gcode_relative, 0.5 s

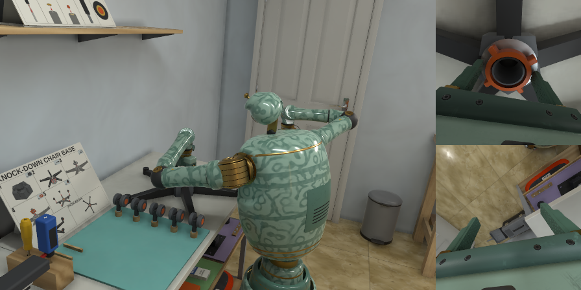R 328 -428 161, 0 -1 -100, 0 100 -1, 110. L 539 98 71, 1 1 -100, -99 -16 -1, 88. Base. Camera -636 1159 791, 64 -70 -32, -72 -69 7

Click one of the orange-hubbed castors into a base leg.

T2 G91 G1 X0.8 Y-0.3 Z13.8
